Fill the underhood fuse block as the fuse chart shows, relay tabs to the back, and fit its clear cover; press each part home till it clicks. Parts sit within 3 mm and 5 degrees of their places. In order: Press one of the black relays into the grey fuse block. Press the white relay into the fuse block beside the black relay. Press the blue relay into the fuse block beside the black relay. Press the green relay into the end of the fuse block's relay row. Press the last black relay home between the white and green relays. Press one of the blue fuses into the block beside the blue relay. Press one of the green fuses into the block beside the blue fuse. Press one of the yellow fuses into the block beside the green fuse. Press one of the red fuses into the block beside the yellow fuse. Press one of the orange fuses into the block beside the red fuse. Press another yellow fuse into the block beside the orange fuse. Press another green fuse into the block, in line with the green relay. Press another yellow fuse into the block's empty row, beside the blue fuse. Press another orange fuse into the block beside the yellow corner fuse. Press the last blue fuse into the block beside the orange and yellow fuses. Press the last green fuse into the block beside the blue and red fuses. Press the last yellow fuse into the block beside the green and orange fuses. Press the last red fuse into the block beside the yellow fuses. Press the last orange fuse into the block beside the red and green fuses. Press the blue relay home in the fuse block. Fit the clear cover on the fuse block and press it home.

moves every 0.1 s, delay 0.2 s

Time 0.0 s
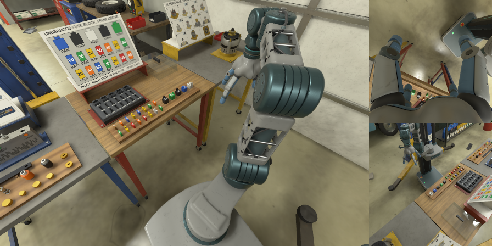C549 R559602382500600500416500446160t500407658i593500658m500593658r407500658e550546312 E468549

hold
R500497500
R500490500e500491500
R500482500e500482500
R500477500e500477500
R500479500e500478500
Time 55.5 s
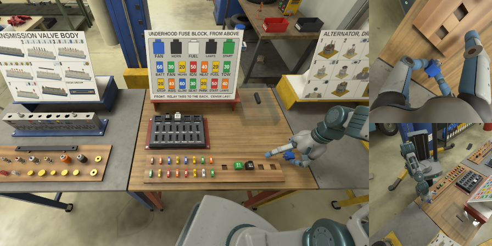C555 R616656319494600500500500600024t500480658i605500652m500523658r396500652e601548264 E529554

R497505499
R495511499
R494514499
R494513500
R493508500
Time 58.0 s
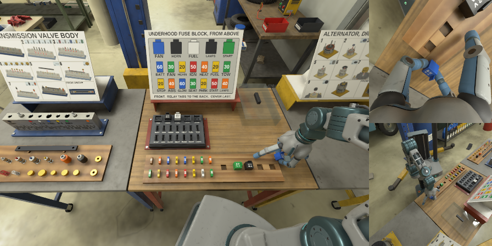C555 R603655319500600500500500600022t500480658i605500652m500522658r396500652e595546261 E529554

R502485500
R500488500
R500494500
hold
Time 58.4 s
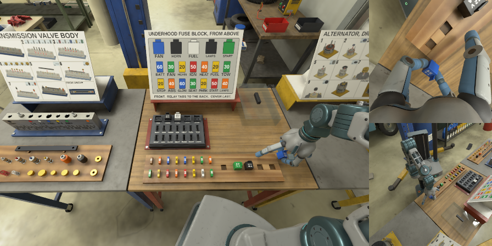C555 R605651319500600500500500600023t500480658i605500652m500522658r396500652e595546259 E529554

hold
hold
R499500500500493500500
R498500499500486500500
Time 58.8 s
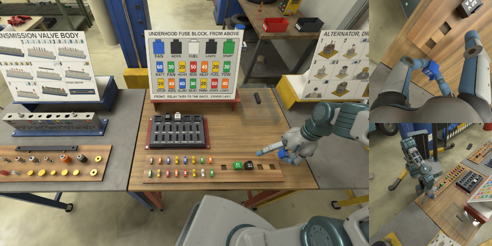C555 R605649319500600500500500600023t500480658i605500652m500522658r396500652e595545258 E529554

R496499497500479500500
R494499496500473500500
R492499494500470500500
R491499494500470500500
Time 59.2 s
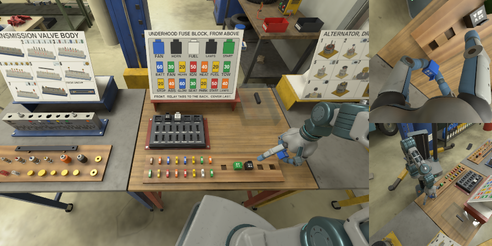C555 R604649318500600500477500597023t500480658i605500652m500522658r396500652e595545258 E529554

R490499493500470500500
R490500492499470500500
R490501493499470500500
R492503494500470500500
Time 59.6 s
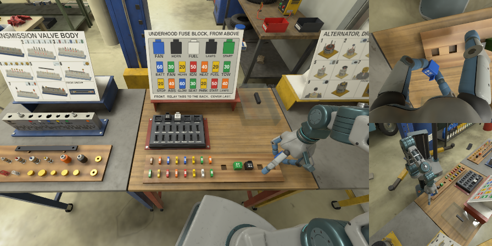C555 R600649315500600500437500578023t500480658i605500652m500522658r396500652e594545255 E529554

R494505496500470501500
R496506497500470501500
R498506498500470500500
R499505499500471500500
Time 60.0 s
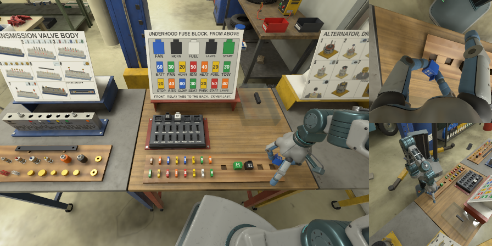C555 R597650313500600500410500543023t500480658i605500652m500522658r396500652e594545253 E529554

R500503500500476500500
R500502501500483500500
R500501500501491500500
R500501500
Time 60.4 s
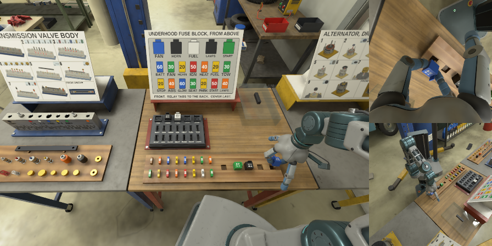C555 R596652313500600499400500506023t500480658i605500652m500522658r396500652e594545254 E529554

hold
R500501500
hold
hold
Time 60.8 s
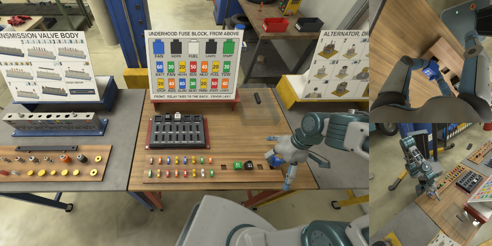C555 R596653313500600500400500501023t500480658i605500652m500522658r396500652e594545254 E529554

R500500500500499500500
hold
hold
R499500498503500500500
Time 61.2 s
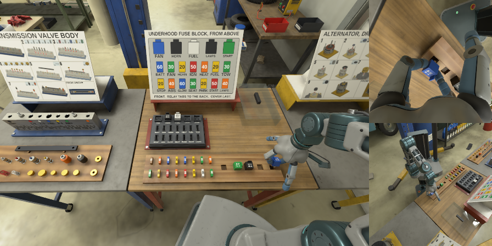C555 R596653313500600500400500500023t500480658i605500652m500522658r396500652e594545254 E529554

R499500495507499500500
R500500494510499500500
R500501495511500500500
R500503496510500500500
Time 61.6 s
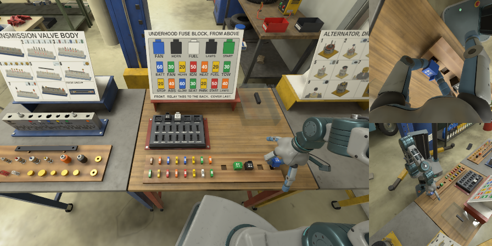C555 R596653312500600507400500499023t500480658i605500652m500522658r396500652e594545251 E529554

R500503497508500500500
R500503498505500500500
R500504499
R500505500
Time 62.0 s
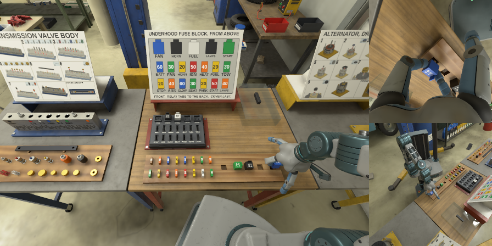C555 R596654311500598520400500499023t500480658i605500652m500522658r396500652e594544243 E529554

R500505500e501503501
R500504500e501503500
R500502500e500502500
R500501501e500500500
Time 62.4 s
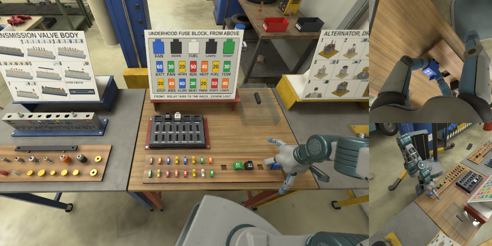C555 R596656310500598520400500499023t500480658i605500652m500522658r396500652e594544243 E529554

Re500500500
hold
hold
hold
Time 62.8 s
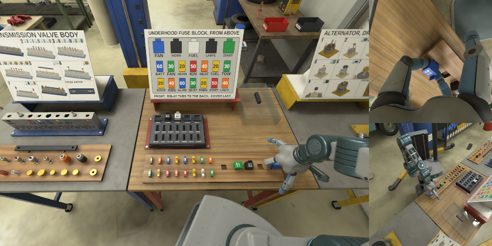C555 R596656311500598521400500499023t500480658i605500652m500522658r396500652e594544243 E529554

Rt500503499m500495498
Rt500499500m500499500
Rt500498500m500502500
Rt500496500m500504500
Rt500490499i505500497m500509499r494500497
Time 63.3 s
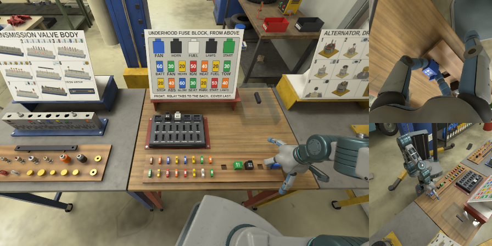C555 R596656311500598521400500499026t500478659i605500652m500523658r396500652e594544243 E529554

Rt500492499i512500492m500506499r488500492
Rt500496499i514500490r488500491
Ri513500490m500500499
Rm500499500r494500495
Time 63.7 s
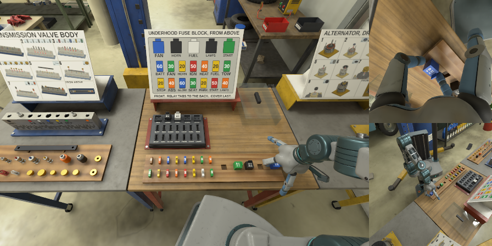C555 R596656311500598521400500499041t500470658i612500648m500530657r387500648e594544243 E529554

Ri505500496r494500495
R500499500i503500497r495500495
R500496500r496500496
R500490500
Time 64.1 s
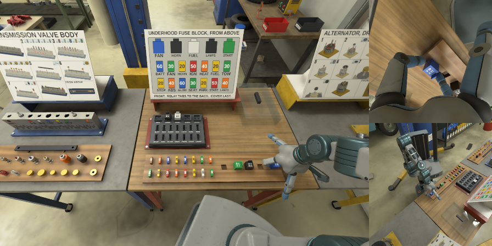C555 R596656310500598521400500499040t500470657i623500639m500529657r379500641e594544243 E529554

R500484500
R499478500499500500500
R499473500496500500500
R500472500492499500500t500491500m500510500
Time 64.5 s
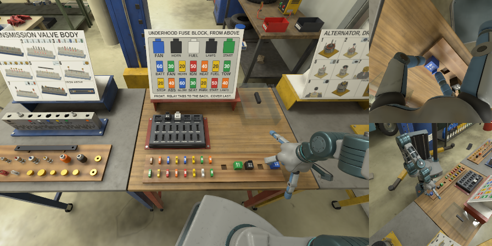C555 R596651310500598521400500499040t500470657i624500638m500529657r376500639e594544240 E529554

R500475500488499500500
R499480501487499500500t500493500
R499485501489499500500
R500490500493500500500
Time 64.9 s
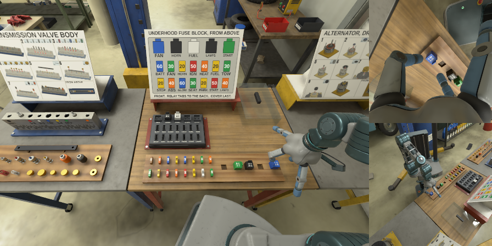C555 R596640310500600509400500498056t500462657i624500638m500537657r376500638e594544238 E529554

R500494500
R500496500499500500500
hold
R500499500
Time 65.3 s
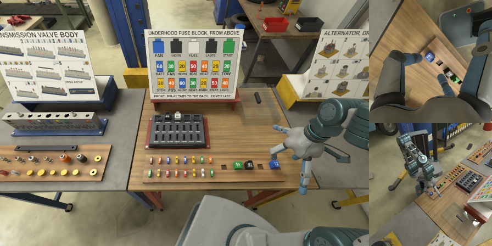C555 R596636310500600500400500498059t500461657i624500638m500539657r376500638e594544243 E529554

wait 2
Rt500497501i499500501m500503501r501500501
Rt500484504i492500507m500516504r508500507
Rt500465504i481500514m500535504r519500514
Rt500456500i474500517m500546500r526500516
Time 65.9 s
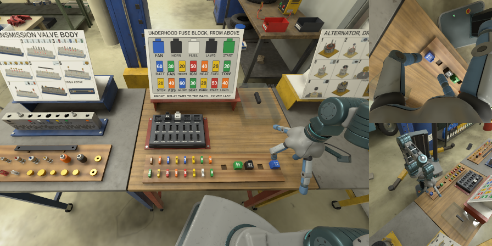C555 R596635310500600500400500498063t500459658i623500639m500541658r377500639e594544242 E529554

Rt500467496i477500513m500539496r523500512
Rt500480495i486500507m500523495
hold
Rr502500501
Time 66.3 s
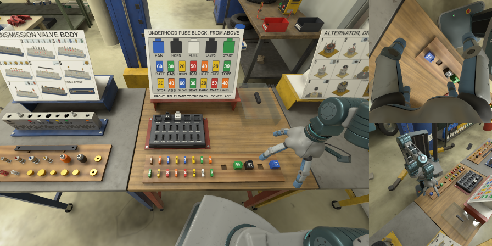C555 R596635310500600500400500498157t500412659i597500656m500588659r403500656e594544242 E529554

Rt500499500
Rt500513500i488500500m500488500r513500500
Rt500513500r513500500
Rt500511500i489500500m500489500r512500500
Rt500511500i489500500m500490500r511500500
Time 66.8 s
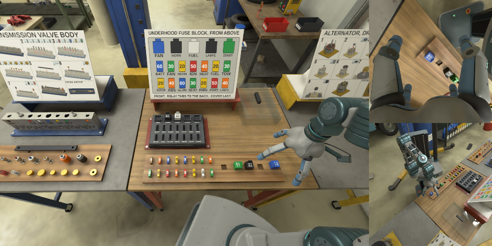C555 R596635310500600500400500498160t500410658i591500658m500590658r410500658e594544242 E529554

Rt500512500i489500500m500489500r512500500
Rt500511500i489500500m500489500r512500500
Rt500511500i489500500m500490500r511500500
Rt500511500i489500500m500489500r512500500
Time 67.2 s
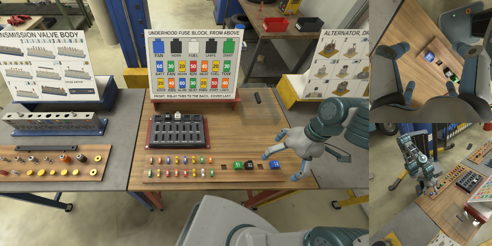C555 R596635310500600500400500498129t500427658i576500658m500575658r426500658e594544242 E529554

Rt500511500i489500500m500489500r512500500
Rt500512500i489500500m500489500r512500500
Rt500512500i489500500m500489500r512500500
Rt500512500i488500500m500489500r512500500
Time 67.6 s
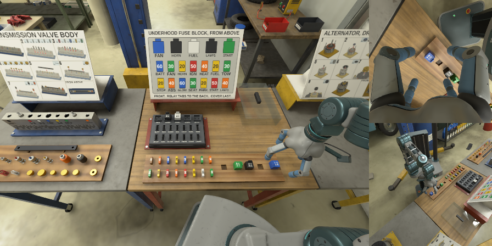C555 R596635310500600500400500498102t500441658i562500658m500562658r440500658e594544242 E529554

Rt500512500i488500500m500488500r512500500
Rt500513500i488500500m500487500r513500500
Rt500513500i487500500m500487500r513500500
Rt500513500i487500500m500486500r513500500
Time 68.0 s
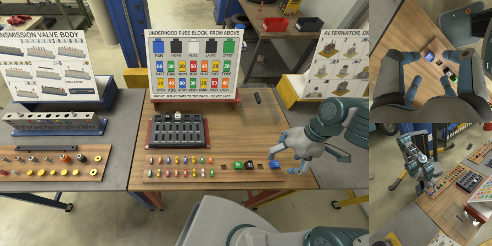C555 R596635310500600500400500498073t500457658i549500658m500549658r454500658e594544242 E529554

Rt500506500i487500500m500486500r512500500
Rt500504499i492500499m500493499r506500499
Ri494500499m500493499r504500499
Rt500503499i497500499m500496499r503500499
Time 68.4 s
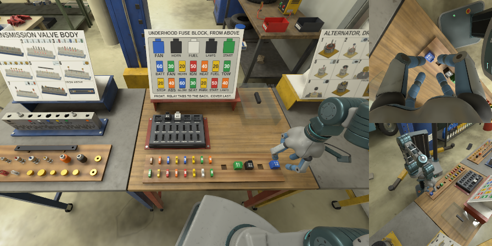C555 R596635310500600500400500498042t500472658i533500658m500533658r470500658e594544242 E529554

R500501500t500507497i491500496m500490496r510500496
Rt500502500i496500499m500496499r503500499
R500501500t500505498i490500496m500490496r509500496
R500501500t500498501i501500501m500501501r499500501
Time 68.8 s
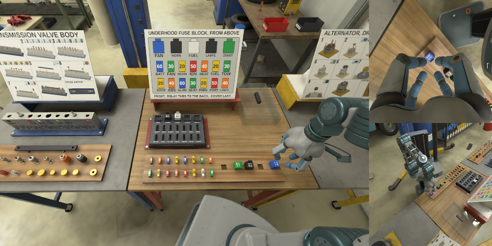C555 R596635310500600500400500498030t500476656i527500656m500525656r476500656e594544243 E529554

R500502500t500496502i503500503m500505503r495500503
R500502500i505500503m500507503
R500503500
R500503500
